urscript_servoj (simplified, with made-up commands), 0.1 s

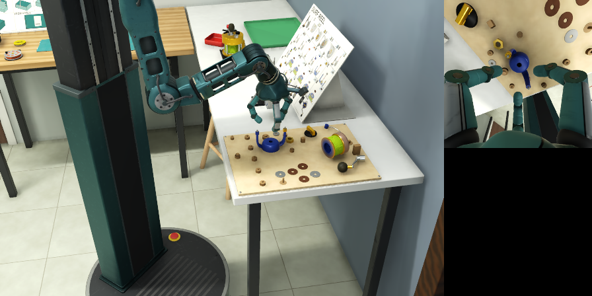R joints -46 0 113 18 -77 154, 303 278 99, 1 0 -100, -28 -96 0, 60, tips 0 -39 146, 33 19 146, -33 19 146. Torso joints 745. Base. Camera 910 -818 883, -48 66 -57, 82 57 -3
servoj([-0.8056, 0.0045, 1.9722, 0.3085, -1.3430, 2.6830])
rq_move(151)
set_thumb([0.000, -0.039, 0.146])
set_index([0.033, 0.019, 0.146])
set_middle([-0.033, 0.019, 0.146])
set_torso([0.745])
set_base([0.000, 0.000, 0.0000])

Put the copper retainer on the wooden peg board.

servoj([-0.8604, 0.0862, 2.0377, 0.3358, -1.4804, 2.6962])
rq_move(149)
set_thumb([0.000, -0.039, 0.147])
set_middle([-0.034, 0.020, 0.146])
set_base([0.000, 0.000, 0.0003])
